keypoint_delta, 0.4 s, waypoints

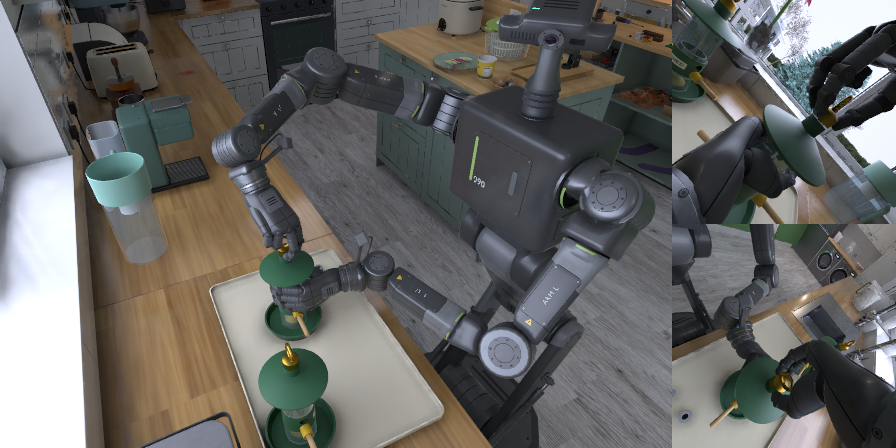R -126 626 720, -6 100 6, 70 9 -71, 23, tips 15 27 124, 24 65 126, 5 66 125, -10 43 56, -22 42 51. L -150 724 734, -91 6 42, 42 0 91, 22, tips 16 -27 122, 21 -68 124, 5 -59 124, -12 -67 121, -27 -79 108. Base. Camera 860, -2 62 78, 100 3 0

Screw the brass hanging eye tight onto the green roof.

R503501508477500447512501520t499498500i500503500m500503500r500499502l501499501 L500506499494500486507500514t498472491i500515496m500510495r500505498l500502500 B500500500
